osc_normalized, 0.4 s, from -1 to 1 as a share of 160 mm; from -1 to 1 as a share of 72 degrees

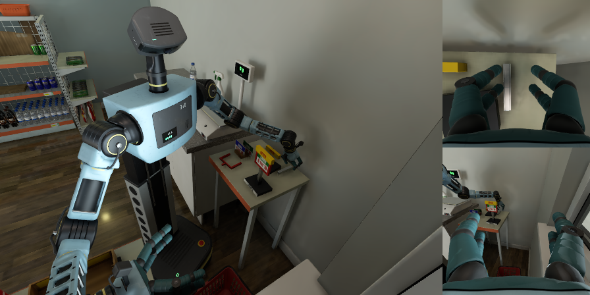R 430 -334 394, 29 95 -7, 96 -29 5, 112, tips 19 -66 131, 19 66 131, -19 66 131, -19 -66 131. L 492 539 67, 21 36 -91, 89 -46 3, 45, tips 19 31 131, 19 -31 131, -19 -31 131, -19 31 131. Base. Camera 606 -491 865, -40 69 -60, 84 54 5

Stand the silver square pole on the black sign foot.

[-0.001, 0.002, 0.001, 0.000, 0.000, 0.000, -1.00, 0.000, 0.000, 0.000, 0.000, 0.000, 0.000, 0.000, 0.000, 0.000, 0.000, 0.000, 0.000, -0.013, 0.095, -0.091, 0.035, -0.007, 0.004, 0.19, 0.000, 0.000, 0.000, 0.000, 0.000, 0.000, 0.000, 0.000, 0.000, 0.000, 0.000, 0.000, 0.000, 0.000, 0.000]
